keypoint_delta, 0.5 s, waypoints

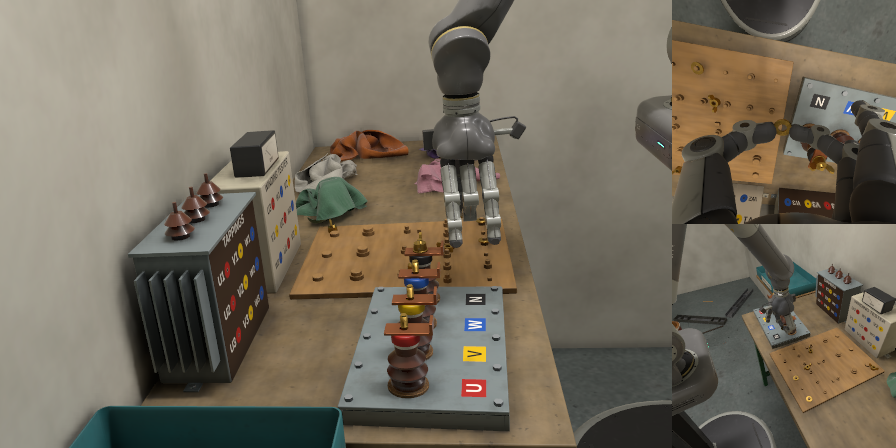R 180 422 1108, 0 100 -1, -4 -1 -100, 15, tips 0 -22 158, 30 96 176, 0 17 160, -30 102 173. Camera 573, -4 35 94, 99 10 0

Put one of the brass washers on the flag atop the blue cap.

R434467410512500480491501517t500506497i500500500m500492496r500495501
